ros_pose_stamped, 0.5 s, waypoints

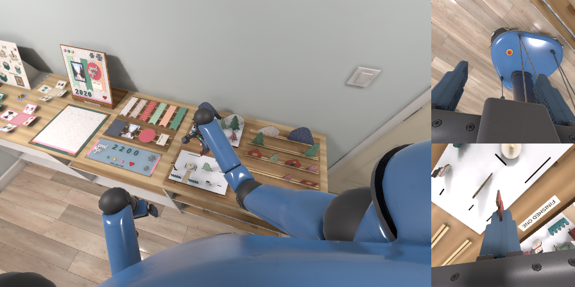R 537 -70 167, -1 1 -100, 92 40 0, 2. L 299 232 156, 0 -1 -100, 0 -100 1, 94. Base. Camera 98 -15 898, 53 -12 -84, -22 -98 0
right_pose: {position: {x: 0.5373, y: -0.0696, z: 0.1672}, orientation: {x: -0.547, y: -0.837, z: -0.001, w: 0.004}}
right_gripper: {position: 0.0017}
left_pose: {position: {x: 0.2989, y: 0.2317, z: 0.1557}, orientation: {x: 1.000, y: 0.000, z: 0.000, w: 0.003}}
left_gripper: {position: 0.0940}
base: {forward: 0.0000, left: 0.0000, turn_left: 0.000}

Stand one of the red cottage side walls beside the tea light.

right_pose: {position: {x: 0.5519, y: 0.0101, z: 0.1438}, orientation: {x: -0.382, y: -0.924, z: -0.003, w: 0.005}}
right_gripper: {position: 0.0001}
